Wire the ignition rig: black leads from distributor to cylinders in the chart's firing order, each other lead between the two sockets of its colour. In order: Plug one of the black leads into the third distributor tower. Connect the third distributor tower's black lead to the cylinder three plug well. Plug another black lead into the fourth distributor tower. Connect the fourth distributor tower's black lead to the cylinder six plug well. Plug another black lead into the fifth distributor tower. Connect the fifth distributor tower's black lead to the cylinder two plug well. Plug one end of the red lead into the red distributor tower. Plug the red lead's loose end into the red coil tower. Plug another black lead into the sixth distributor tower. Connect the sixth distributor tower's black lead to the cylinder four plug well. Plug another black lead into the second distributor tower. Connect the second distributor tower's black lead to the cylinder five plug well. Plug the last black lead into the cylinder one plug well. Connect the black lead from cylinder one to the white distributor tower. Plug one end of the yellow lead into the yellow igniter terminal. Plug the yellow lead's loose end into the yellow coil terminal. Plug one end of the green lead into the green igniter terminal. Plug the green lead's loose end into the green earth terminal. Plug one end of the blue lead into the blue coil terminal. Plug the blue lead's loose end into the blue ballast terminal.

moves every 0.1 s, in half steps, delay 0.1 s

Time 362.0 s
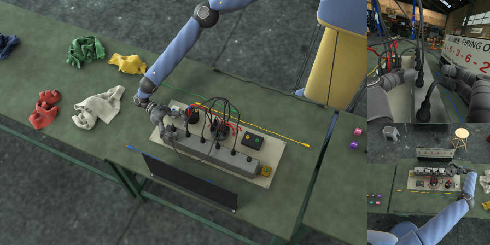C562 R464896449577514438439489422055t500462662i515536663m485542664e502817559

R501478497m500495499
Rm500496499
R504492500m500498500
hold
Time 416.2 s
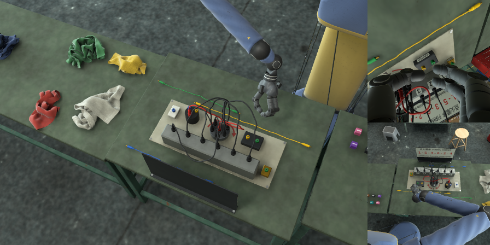C562 R566902470484582444566467432014t500481659i515518660m485518660e493794583

R554504473535438526500
R556504472534436523500
R557506471533432521500
R559510471529432518500e526476387
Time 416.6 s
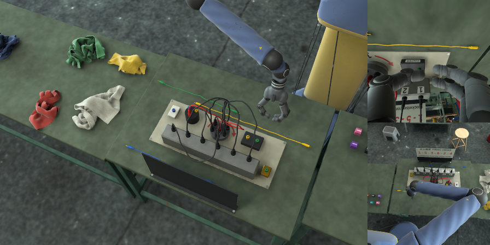C562 R577904464492591459595495470014t500481659i515518660m485518660e496789555

R562514467528432514500e526478393
R562516467525430513500e533484399
R564520466524428510500
R566522466520428507500
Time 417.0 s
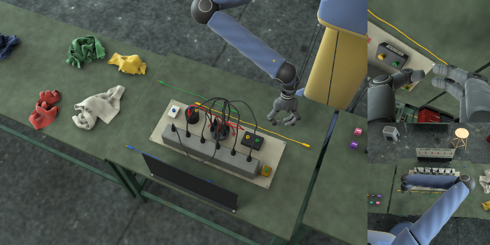C562 R590908457501597475597506523014t500481659i515518660m485518660e504786531

R567526467519426503500
R567528467518426501500e545502418
R564534466514426498500e552502417
R560542468512430497500
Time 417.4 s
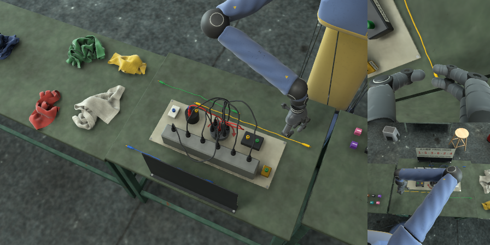C562 R605915450509599491569500572014t500481659i515518660m485518660e514786512

R548554475508444494500
R532562484505462496500
R517558495501480497500
R506544499499492498500
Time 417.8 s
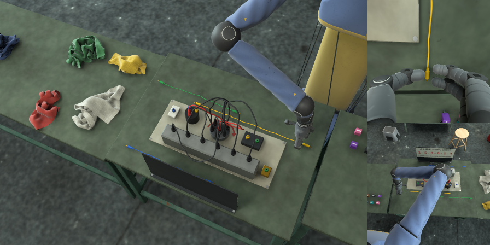C562 R612928446514599499543495590014t500481659i515518660m485518660e522794503

R501522502
hold
R503498501
hold
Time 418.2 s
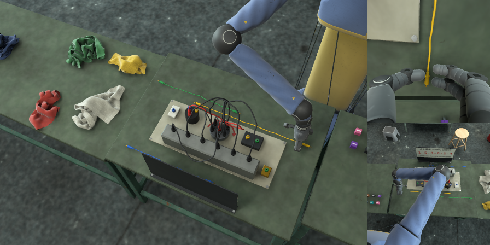C562 R612931446514599499542495591014t500481659i515518660m485518660e523796503

R504498500
R506500498500502500500
R509502496
R512502497500502500500
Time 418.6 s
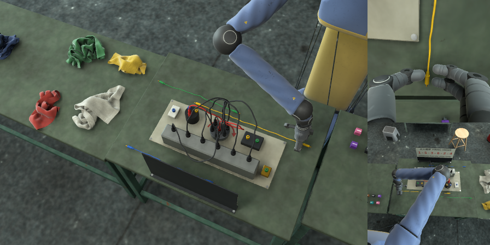C562 R613932445515599499543495590014t500481659i515518660m485518660e523796503

R512502497500504500500
R511502495
R511502495500502500500
R511502495500504500500
